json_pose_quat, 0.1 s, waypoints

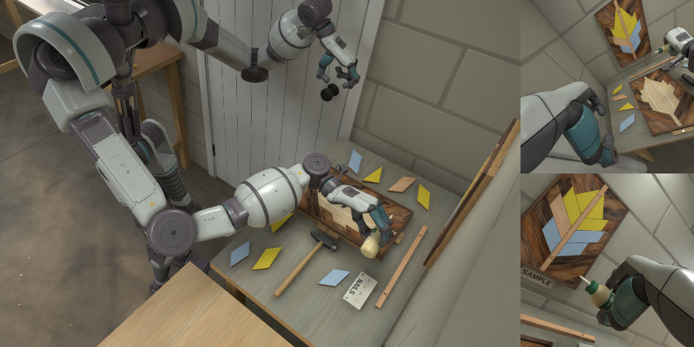R 834 -30 1021, 65 -31 -70, 64 -28 72, 37, tips 22 27 153, 30 84 154, 6 85 154. L 535 392 1167, 0 0 -100, -100 0 0, 28, tips 24 -25 133, 25 -92 135, 8 -55 93. Base. Camera 804 -719 1897, -30 62 -73, 89 46 3
{"right": {"position": [0.834, -0.030, 1.021], "rotation": [0.332, 0.774, 0.499, 0.206], "gripper": 0.037, "thumb": [0.022, 0.027, 0.153], "index": [0.030, 0.084, 0.154], "middle": [0.006, 0.085, 0.154]}, "left": {"position": [0.535, 0.392, 1.167], "rotation": [0.001, 0.707, -0.707, 0.001], "gripper": 0.028, "thumb": [0.024, -0.025, 0.133], "index": [0.025, -0.092, 0.135], "middle": [0.008, -0.055, 0.093]}, "base": [0.000, 0.000, 0.000]}

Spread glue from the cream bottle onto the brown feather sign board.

{"right": {"position": [0.833, -0.090, 1.020], "rotation": [0.215, 0.812, 0.435, 0.324], "gripper": 0.023, "thumb": [0.023, 0.044, 0.149], "index": [0.030, 0.072, 0.152], "middle": [0.006, 0.079, 0.153]}, "left": {"rotation": [0.000, 0.707, -0.707, 0.000], "gripper": 0.029, "thumb": [0.024, -0.025, 0.134], "index": [0.025, -0.091, 0.135], "middle": [0.009, -0.055, 0.093]}, "base": [-0.001, 0.000, 0.000]}
